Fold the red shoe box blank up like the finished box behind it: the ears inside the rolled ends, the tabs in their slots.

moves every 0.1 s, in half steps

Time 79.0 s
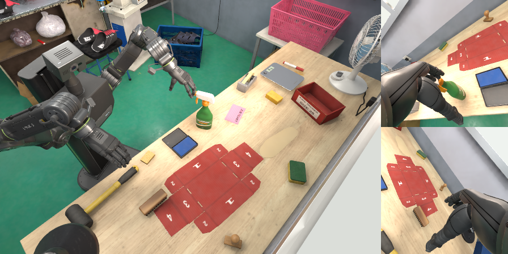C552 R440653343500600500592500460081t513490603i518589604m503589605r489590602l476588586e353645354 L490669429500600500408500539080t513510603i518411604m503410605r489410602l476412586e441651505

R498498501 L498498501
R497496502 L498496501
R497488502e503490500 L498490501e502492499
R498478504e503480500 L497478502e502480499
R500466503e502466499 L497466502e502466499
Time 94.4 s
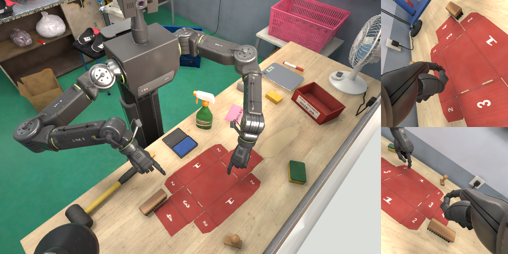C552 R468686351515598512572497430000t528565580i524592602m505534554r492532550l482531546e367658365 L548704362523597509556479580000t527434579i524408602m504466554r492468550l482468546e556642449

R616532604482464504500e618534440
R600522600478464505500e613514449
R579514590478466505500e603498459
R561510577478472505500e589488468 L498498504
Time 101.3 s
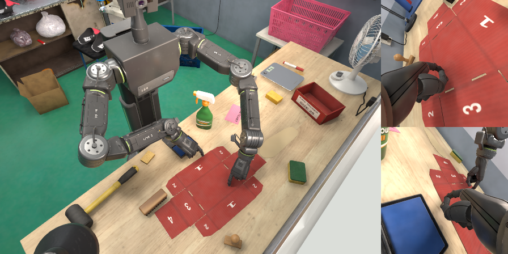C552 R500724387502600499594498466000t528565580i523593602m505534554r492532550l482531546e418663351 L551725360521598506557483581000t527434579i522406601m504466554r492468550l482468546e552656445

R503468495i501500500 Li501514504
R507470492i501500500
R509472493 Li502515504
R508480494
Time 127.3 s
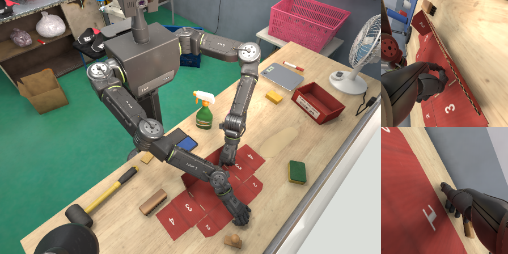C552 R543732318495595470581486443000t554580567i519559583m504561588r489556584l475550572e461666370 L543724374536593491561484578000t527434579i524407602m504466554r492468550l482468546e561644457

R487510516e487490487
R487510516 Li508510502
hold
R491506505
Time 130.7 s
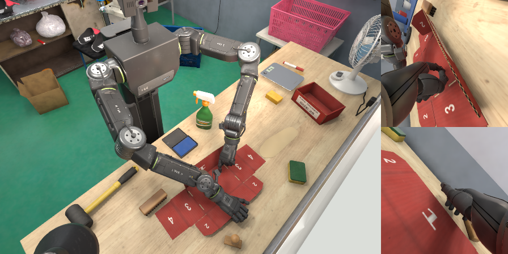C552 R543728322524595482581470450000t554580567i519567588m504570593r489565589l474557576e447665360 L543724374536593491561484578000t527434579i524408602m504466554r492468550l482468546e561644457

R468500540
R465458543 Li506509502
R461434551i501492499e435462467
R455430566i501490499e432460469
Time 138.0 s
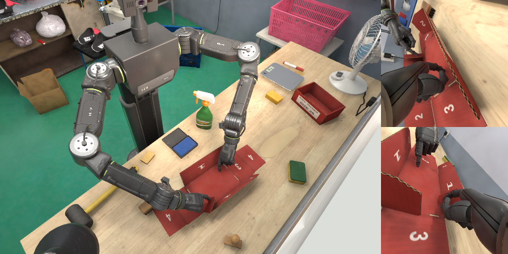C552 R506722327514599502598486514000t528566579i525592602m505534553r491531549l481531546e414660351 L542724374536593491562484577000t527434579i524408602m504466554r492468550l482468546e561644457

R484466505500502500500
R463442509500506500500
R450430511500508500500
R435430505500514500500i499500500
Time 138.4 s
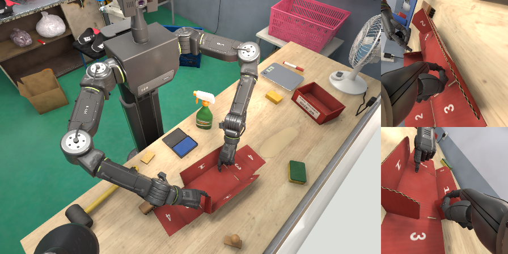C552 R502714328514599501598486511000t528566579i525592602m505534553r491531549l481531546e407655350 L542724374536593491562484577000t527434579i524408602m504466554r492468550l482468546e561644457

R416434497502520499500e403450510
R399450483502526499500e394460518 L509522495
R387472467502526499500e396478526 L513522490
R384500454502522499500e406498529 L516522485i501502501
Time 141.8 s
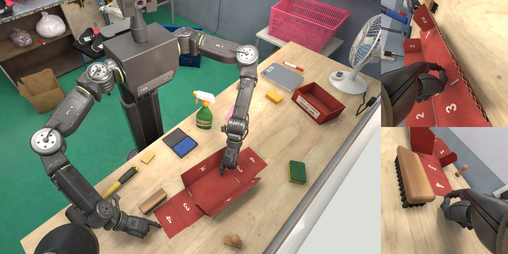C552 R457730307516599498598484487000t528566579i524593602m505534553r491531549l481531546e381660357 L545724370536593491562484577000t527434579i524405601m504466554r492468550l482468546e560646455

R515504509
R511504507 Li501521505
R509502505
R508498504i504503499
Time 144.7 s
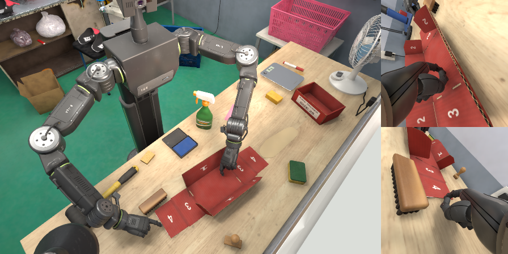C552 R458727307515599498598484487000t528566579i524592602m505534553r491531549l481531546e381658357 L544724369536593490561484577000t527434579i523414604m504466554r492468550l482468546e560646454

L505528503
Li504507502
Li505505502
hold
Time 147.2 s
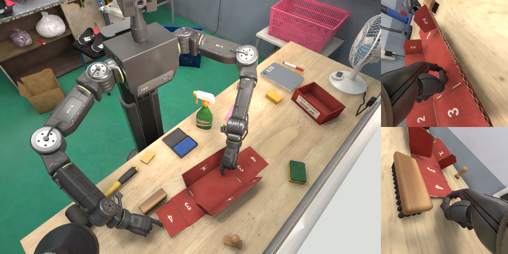C552 R460728308516599498598484487000t528566579i522589603m505534553r491531549l481531546e382658356 L544724369536593491561484577000t527434579i524412603m504466554r492468550l482468546e560646454

R508486504i510511495 Li509490496
R509482505i509510495 Li509489496
R511480507i510511494 Li509488495
R511478507 Li509489495
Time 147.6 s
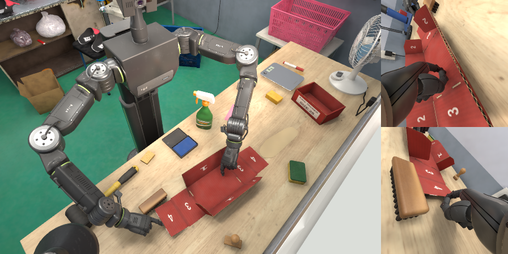C552 R460725308516599498598484487000t528566579i523590603m505534553r491531549l481531546e382657356 L544724369536593491561484578000t527434579i524412604m504466554r492468550l482468546e560646454

R511480507i510511494 Li509488493
R513478507 Li509488493
R515478509 Li509488493
R512474506i504502498 Li508497497
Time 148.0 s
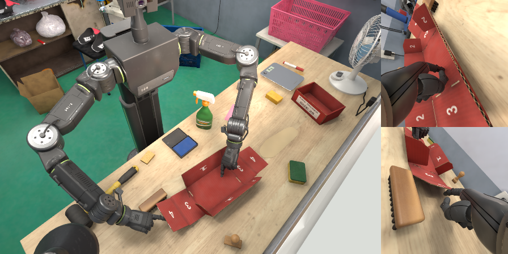C552 R462721309515599498598484488000t528566579i532600598m505534553r491531549l481531546e381656356 L545724369536593491561484577000t527434579i525403601m504466554r492468550l482468546e560646454

R507478505i501501499 Li508494495
R504486502i499500500 Li507496496
Ri497499501 Li507495495
Ri497498502 Li507497496
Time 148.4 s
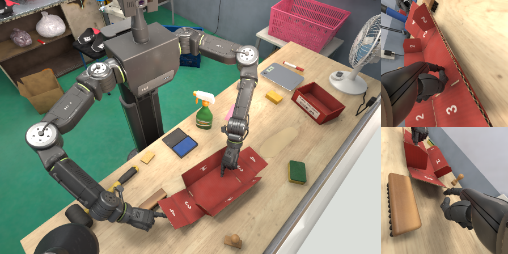C552 R463718310515599498598485488000t528566579i532600598m505534553r491531549l481531546e381654357 L545724370536593491561484577000t527434579i525403601m504466554r492468550l482468546e560646454

Ri497498502 Li507496495
Ri497497502 Li506498496
R499502498i497495502 Li506498496
Ri496495502 Li506501497
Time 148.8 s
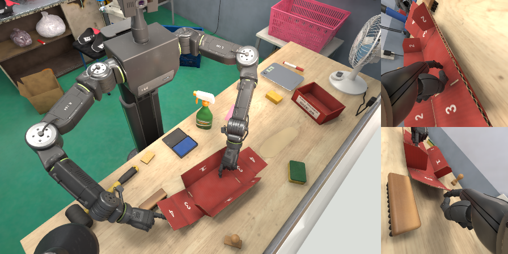C552 R463718310515599498598485488000t528566579i528596601m505534553r491531549l481531546e380654357 L545725369536593491561484577000t527434579i526397595m504466554r492468550l482468546e559647454

R497500500i496495502 Li505505500
R497500500i496497501 Li505507502
Li504508505
Li504509506
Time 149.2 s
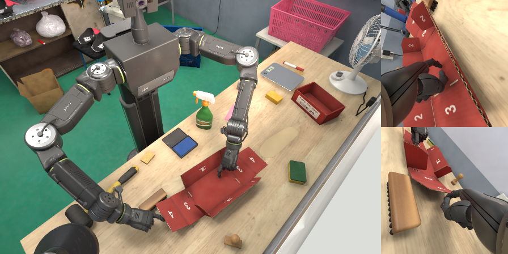C552 R462718310515599498598485488000t528566579i523590602m505534553r491531549l481531546e380654357 L544725369536593492561483577000t527434579i526396593m504466554r492468550l482468546e559647454

Li504510507
Li504511507
Ri501501500 Li504512507
R503498500500498500500 Li504514507
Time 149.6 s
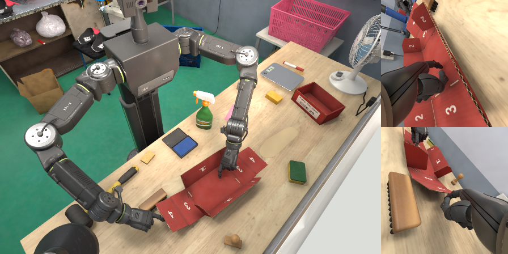C552 R462718310515599498598485488000t528566579i522590602m505534553r491531549l481531546e380654357 L544725369536593491561484577000t527434579i525397596m504466554r492468550l482468546e559646454

R508484501500488500500
R518466504500476500500i502502499
R535440515500468500500 Li503515507
R554422529500468500500e532474485 Li503516507
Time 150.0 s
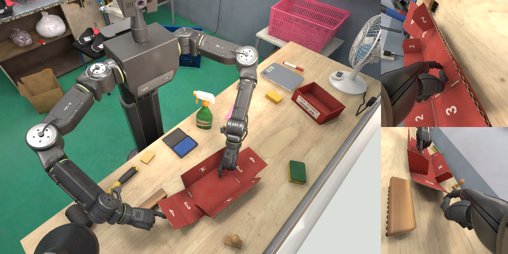C552 R465713310516599500599484499000t528566579i524592602m505534553r491531549l481531546e382654356 L544725369536593491561484577000t527434579i525398597m504466554r492468550l482468546e559647454

R572418545501472502500 Li503517507
R586428557501476502500i501501500 Li503518507
R591462563 Li503519507
R587498561500492500500 Li503520508
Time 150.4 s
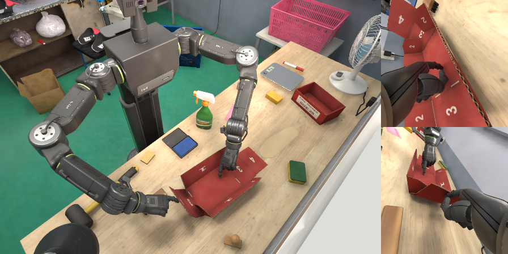C552 R478701319515599502598485513000t528566579i525593602m505534553r491531549l481531546e389649353 L544725369536593491561484577000t527434579i525399598m504466554r492468550l482468546e559646454

R567540549 Li502521508
R547570534e537520491 Li502522508
R538576529 Li501525508
R542564530 Li501526508
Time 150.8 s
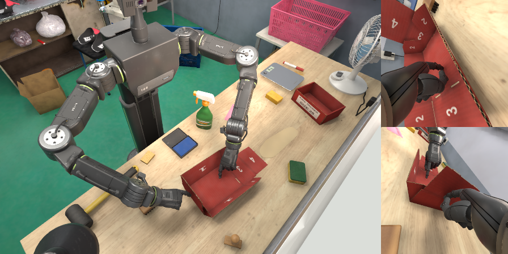C552 R486709325515599503598485515000t528566579i525592602m505534553r491531549l481531546e395652352 L544725369536593491561484577000t527434579i525400599m504466554r492468550l482468546e559646454

R552548540i500501499 Li501527508
R560530544 Li501528507
R546518535 Li500530507
Li500530507
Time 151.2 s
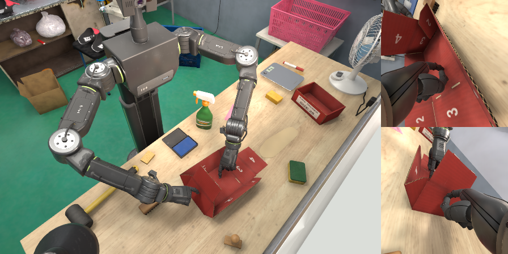C552 R495717332515599503598485515000t528566579i524591602m505534553r491531549l481531546e402654351 L543724368535593490562485577000t527434579i525402600m504466554r492468550l482468546e559646454

R512502508i500502499 Li500531506
Ri501503499 Li500531506
Li500531506
Li500530505
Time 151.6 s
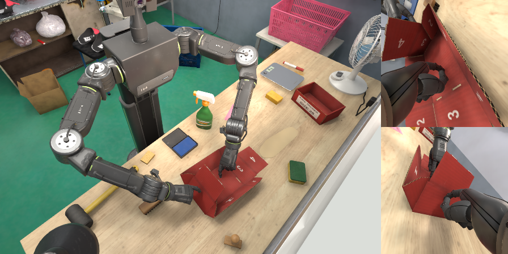C552 R496717333515599503598484515000t528566579i524591602m505534553r491531549l481531546e402654351 L543724368535593490562485577000t527434579i524405601m504466554r492468550l482468546e559646454

R496490495i501502500 Li500530505
R482472484 Li500530505
R467450475 Li500530504
R462430471500504503500i500502499e463466504
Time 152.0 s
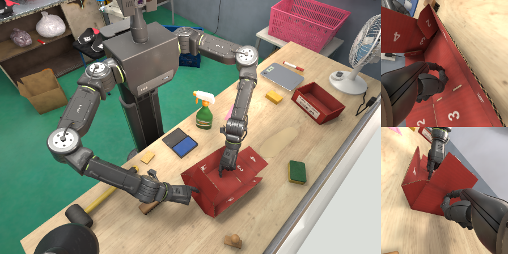C552 R494713331515599502598484515000t528566579i524593602m505534553r491531549l481531546e399653351 L543724368535593490562485577000t527434579i524407601m504466554r492468550l482468546e559646454

R466412476501510504500e464452506 Le493506488
R473396486499516506500i500501499e463442509 Li500530504
R488392502497524510500i500499500e478460505 Le490500485
R505404516496532514500e491432507
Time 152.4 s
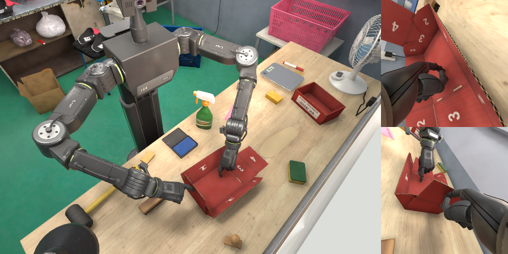C552 R488697328513599501599487507000t528566579i524593601m505534553r491531549l481531546e393644352 L543724368535593490562485577000t527434579i524407602m504466554r492468550l482468546e559647454

R525422531495540517500
R539446543495544517500 Li501528503
R546468548494546518500 Li501523503
R549482548495546517500 Li501522502
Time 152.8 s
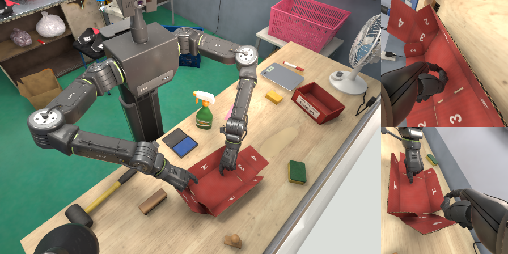C552 R492686334502600496598497483000t528566579i524593602m505534553r491531549l481531546e397632353 L543724368536593490561485577000t527434579i523416604m504466554r492468550l482468546e559646454

R550494547496546518500 Li502518502
R551504549499546518500 Li502520502
R550518547501546520500e593462508 Li502519502
R549530545501544520500e600472510 Li502518502
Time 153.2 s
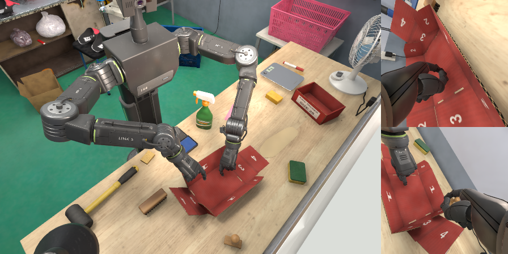C552 R499686341492600495591506460000t528566579i524593602m505534553r491531549l481531546e410624353 L543724368536593490561485577000t527434579i523417604m504466554r492468550l482468546e559646453

R546548542502544522500e604486512 Li503516502
R544572539502540519500e603506510 Li503515502
R536594533504534515500e593528508 Li503514502
R526608523503524510500e572542504 Li504513502
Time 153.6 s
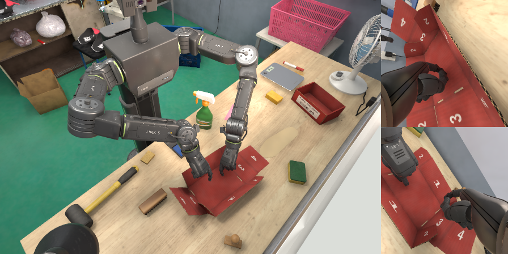C552 R506697348478598501575517437000t528566579i524593602m505534553r491531549l481531546e428624355 L543724368536593490561485577000t527434579i523416604m504466554r492468550l482468546e559646453

R517610515502516506500
R509608508502510503500 Li504512502
R507598505501506502500 Li504511502
R504590505501504502500 Li504510502
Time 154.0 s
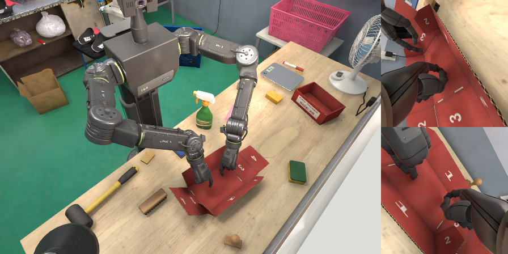C552 R508715351475597505570521431000t528566579i524593602m505534553r491531549l481531546e436634355 L544724369536593490561485577000t527434579i523415604m504466554r492468550l482468546e559646454

R502572503e521538501 Li505509502
R503552500 Li505508502
R503534500 Li505507501
R500526500 Li505507501
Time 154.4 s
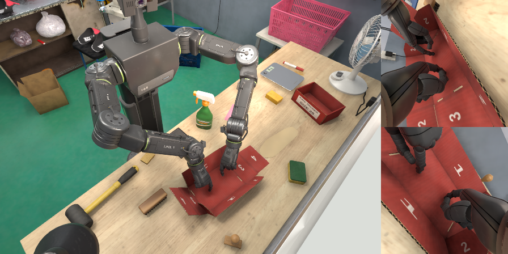C552 R509724351475597505569521431000t528566579i524592602m505534553r491531549l481531546e439639355 L544724369536593490561485577000t527434579i523413604m504466554r492468550l482468546e559646454

R499528498i501500500e498524497 Li506507501
Ri502499501 Li506506501
R499526496 Li507505501
Li508504501
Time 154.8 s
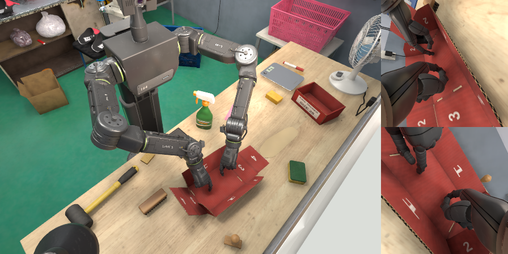C552 R509725351479598502570517430000t528566579i522592602m505534553r491531549l481531546e438640355 L544724369536593490561484578000t527434579i522412603m504466554r492468550l482468546e559646453

Ri503500500 Li508503501
hold
Ri504500500 L506524501
L504508499i509502499
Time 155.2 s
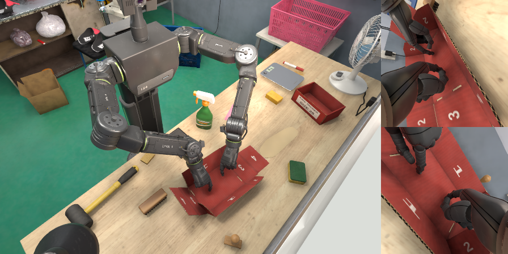C552 R509725351479598502570516430000t528566579i522592602m505534553r491531549l481531546e438641354 L544724370537593490561484578000t527434579i523411604m504466554r492468550l482468546e559646454

Ri505500500 L507486499510502497500i510501499
Ri505501500 L517456502509502508500i509503500
Ri505502500 L529428508506502523500i507502500
Ri505503499 L538414519503502536500i497497499
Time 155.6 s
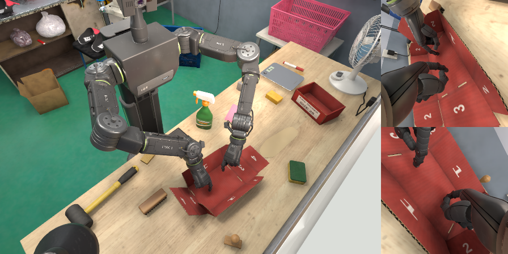C552 R509725351480598502570516430000t528566579i523590603m505534553r491531549l481531546e437640354 L547716371530595494562485577000t527434579i533412603m504466554r492468550l482468546e561644456

L543420532501500543500i494496499
L545434551501496543500
Ri505504498 L543452568500490541500i495498500e531510588
L532472589497486538500e532510608
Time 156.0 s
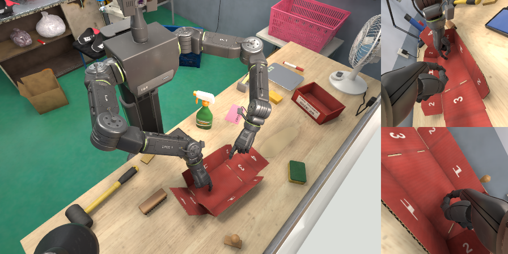C552 R509725351480598502570516430000t528566579i523590603m505534553r491531549l481531546e437640354 L552706378509599494562499578000t527434579i526408602m504466554r492468550l482468546e566646469

Ri506505498 L516490604495486532500e527512621
Ri506504499 L498508614493486523500e521512629
L484524612494488515500e511510624
Ri506505498 L480544597495490509500
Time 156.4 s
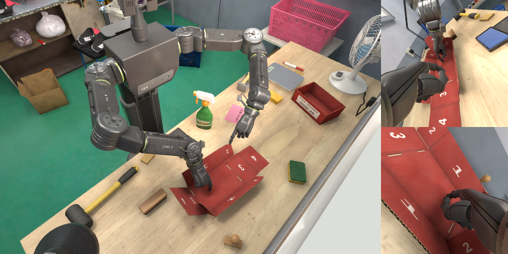C552 R509725351480598502569516430000t528566579i523590603m505534553r491531549l481531546e437640354 L552706399495599489554512583000t527434579i524408602m504466554r492468550l482468546e570647490

Ri506506498 L484562576496492508500
Ri507506497 L492578545
L497586515
Ri507506497 L500588490
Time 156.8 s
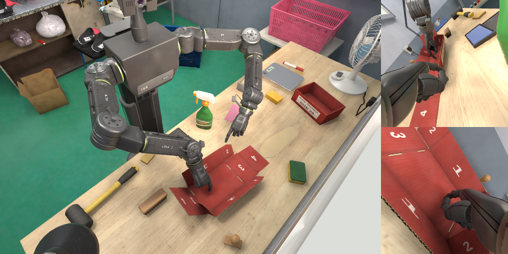C552 R509725351480598502569516430000t528566579i524591602m505534553r491531549l481531546e437641354 L550719407493599488552514584000t527434579i524408602m504466554r492468550l482468546e570653499

L502582473
L525552460
L547518450e498516453
L554486436500502500500e498504446
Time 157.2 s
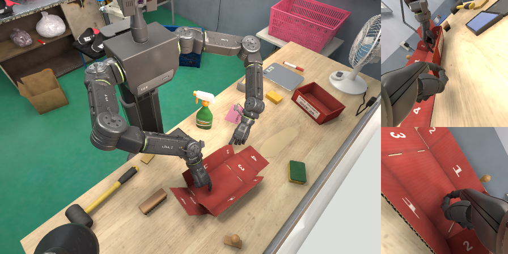C552 R509725351480598502569516430000t528566579i524591603m505534553r491531549l481531546e437640354 L554726401492599488552514584000t527434579i524408602m504466554r492468550l482468546e569658493

Ri507507496 L542470428e497494438
L518464419
L493466417500502497500
Ri508507496 L463476422
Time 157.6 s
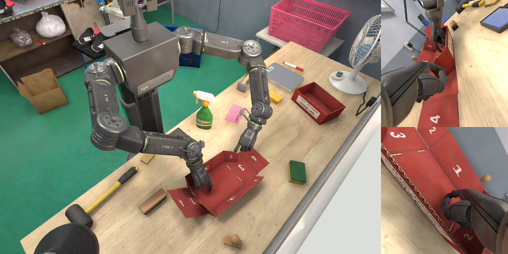C552 R509725351480598502569516430000t528566579i524591602m505534553r491531549l481531546e437640354 L556720388492599489553514583000t527434579i524409603m504466554r492468550l482468546e569657482

Ri508507497 L442488434500502500500i500498499
L427502453500502500500
Ri507506497 L422514473e493490465
Ri507508496 L443516486i500497499e495490478
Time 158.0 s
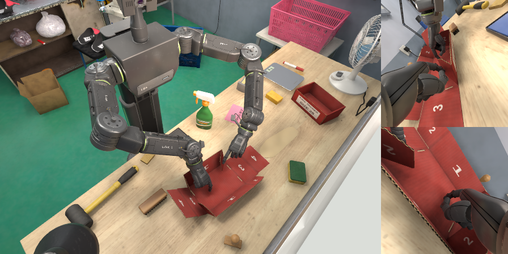C552 R509725351480598502569516430000t528566579i524591602m505534553r491531549l481531546e437640354 L544720380493599489554513583000t527434579i524408602m504466554r492468550l482468546e567656473

L474508493e498494491
L505486491i501499499e499492493
Ri507507497 L527464486e501486502
L541448480i501500500e500480497
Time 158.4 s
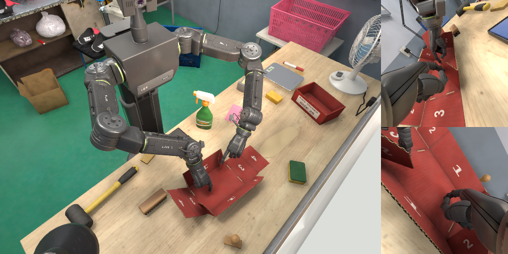C552 R509725351480598502569516430000t528566579i524591602m505534553r491531549l481531546e437641354 L544717379493599488554514583000t527434579i524407601m504466554r492468550l482468546e567654471

L547440476500496500500i500501501
Ri507508497 L556440468500490500500
L565444463500482500500
L575446456500472500500
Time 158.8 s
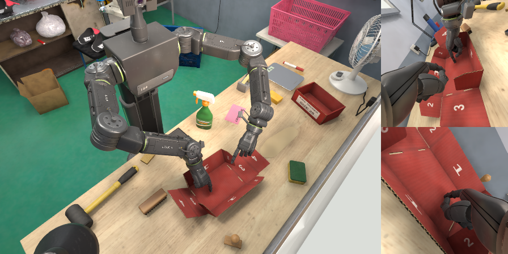C552 R509725351480598502569516430000t528566579i526596601m505534553r491531549l481531546e437640354 L552707375493599488550514585000t527434579i524408602m504466554r492468550l482468546e566651470

Ri505503498 L576452455500468500500
L557466465500474500500
Ri503498500
Ri502498500
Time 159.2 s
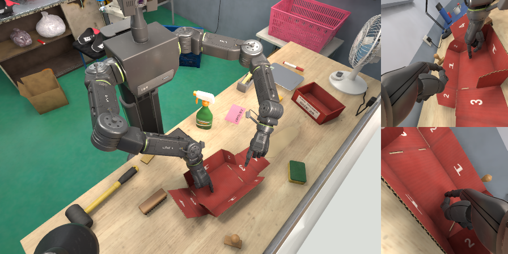C552 R509726351479598503570516430000t528566579i527600598m505534553r491531549l481531546e438641354 L562701369495599487536514592000t527434579i524408602m504466554r492468550l482468546e565648467

Ri502497500
Ri501498500
hold
Ri501497502
Ri500495503
L502504496
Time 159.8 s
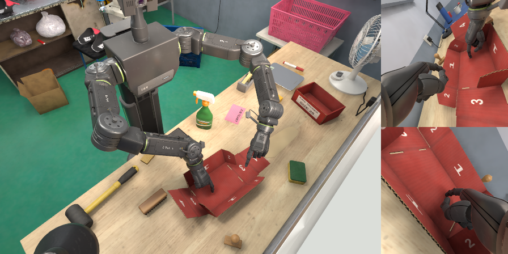C552 R509726351479598503570516430000t528566579i527601597m505534553r491531549l481531546e438641354 L562701369495599487536514592000t527434579i524408602m504466554r492468550l482468546e566648467

Ri500493503 L501506494
Ri499492504
Ri499492504
Ri499491505
Ri499490505
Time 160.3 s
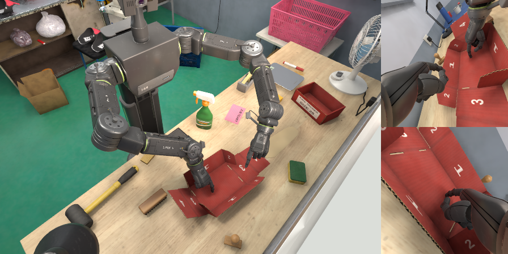C552 R510725351480598502570516430000t528566579i526600599m505534553r491531549l481531546e438641354 L562701369495599487536514592000t527434579i524408602m504466554r492468550l482468546e565648466

Ri499489505
L514504492500496500500e499498493
Ri499488505 L548512480500484500500e492502481
Ri499487505 L578522469500474500500
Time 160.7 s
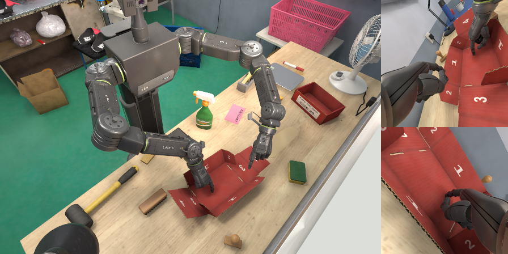C552 R510725351480598502570516431000t528566579i525599599m505534553r491531549l481531546e437641354 L567702367495599487532514594000t527434579i524408602m504466554r492468550l482468546e565648465

Ri499486506 L591534466500472500500
Ri498485506 L586548470500476500500
Ri498484506 L569564481499484498500
Ri498482506 L550574489499490498500
